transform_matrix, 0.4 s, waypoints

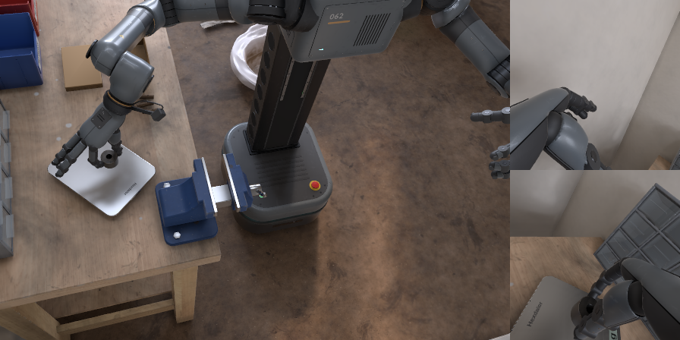R 294 -653 987, 4 -5 -100, 48 -88 6, 77, tips 21 15 127, 25 64 123, 6 153 101, -22 144 97. L 573 33 1303, -19 -88 -43, -91 32 -26, 96, tips 17 13 122, 29 -106 123, 6 -107 125, -18 -107 121. Camera 883 -583 1950, -44 24 -87, 26 96 13
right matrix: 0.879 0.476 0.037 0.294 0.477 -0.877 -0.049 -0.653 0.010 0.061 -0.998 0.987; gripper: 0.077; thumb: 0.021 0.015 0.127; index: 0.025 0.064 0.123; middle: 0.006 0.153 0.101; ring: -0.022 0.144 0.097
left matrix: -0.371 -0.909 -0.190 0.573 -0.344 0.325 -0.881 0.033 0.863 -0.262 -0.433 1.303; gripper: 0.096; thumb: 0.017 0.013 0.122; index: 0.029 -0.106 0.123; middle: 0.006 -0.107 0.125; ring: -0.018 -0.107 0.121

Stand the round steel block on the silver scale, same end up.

right matrix: 0.927 0.373 0.033 0.286 0.375 -0.925 -0.058 -0.667 0.009 0.066 -0.998 0.945; gripper: 0.062; thumb: 0.022 0.033 0.127; index: 0.024 0.049 0.118
left matrix: -0.371 -0.909 -0.190 0.573 -0.343 0.325 -0.881 0.033 0.863 -0.262 -0.432 1.303
